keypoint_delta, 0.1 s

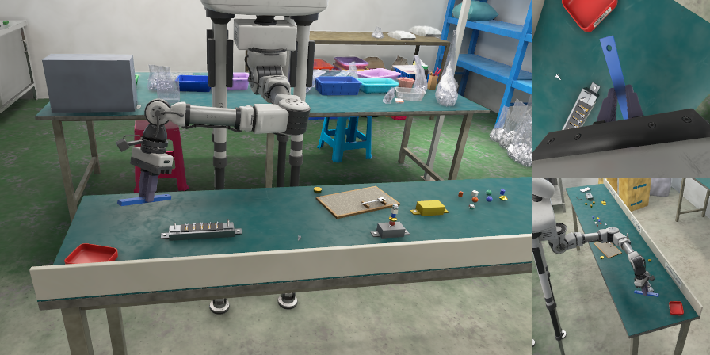R -297 562 1004, -15 95 -26, -79 3 61, 17. Base. Camera 1502, 2 44 90, 100 -4 0

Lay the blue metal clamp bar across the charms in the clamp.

R550498481499501504519506510
